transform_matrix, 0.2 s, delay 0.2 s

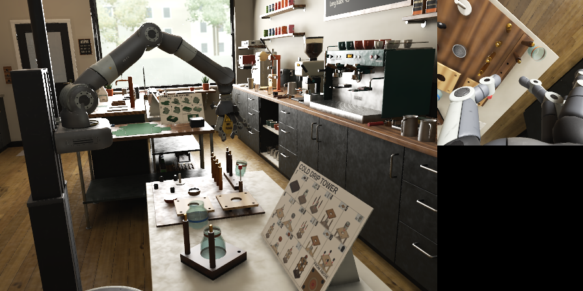R 713 128 1031, 3 2 -100, 90 44 4, 37, tips 0 -32 176, 30 125 157, 0 29 178, -30 125 157. Base. Camera 119 -1527 1427, 30 92 -25, 95 -32 -4
matrix: -0.437 0.899 0.033 0.713 0.899 0.437 0.016 0.128 0.000 0.037 -0.999 1.031; gripper: 0.037; thumb: 0.000 -0.032 0.176; index: 0.030 0.125 0.157; middle: 0.000 0.029 0.178; ring: -0.030 0.125 0.157
base: 0.000 0.000 0.000

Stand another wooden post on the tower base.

matrix: -0.438 0.898 0.041 0.733 0.899 0.437 0.020 0.158 0.000 0.046 -0.999 0.988
